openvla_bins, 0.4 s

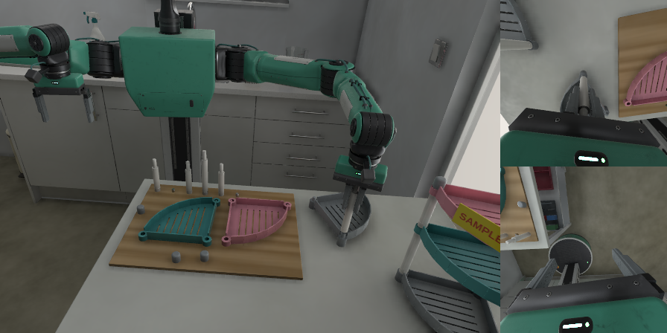R -513 -139 947, -5 85 52, -100 0 -10, 110. L 250 97 832, -6 85 52, -92 -25 30, 17. Base. Camera 631, 5 -86 -52

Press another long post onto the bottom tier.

128 128 128 128 128 128 255 128 136 132 128 128 128 0 128 128 128
